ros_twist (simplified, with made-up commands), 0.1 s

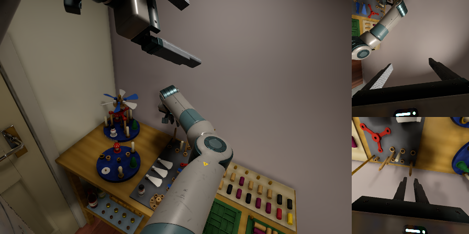R 798 123 970, 44 9 -89, -19 98 0, 25. L 518 -38 1504, 87 -20 -44, 46 65 61, 128. Base. Camera 163 -259 1610, 66 40 -63, 60 -79 12

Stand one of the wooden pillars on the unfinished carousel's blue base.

right_twist: {linear: {x: -0.005, y: -0.001, z: -0.005}, angular: {x: 0.00, y: 0.00, z: 0.00}}
right_gripper: {position: 0.025}
left_twist: {linear: {x: 0.000, y: 0.000, z: 0.000}, angular: {x: 0.00, y: 0.00, z: 0.00}}
left_gripper: {position: 0.128}
cmd_vel: {linear: {x: 0.000, y: 0.000}, angular: {z: 0.00}}
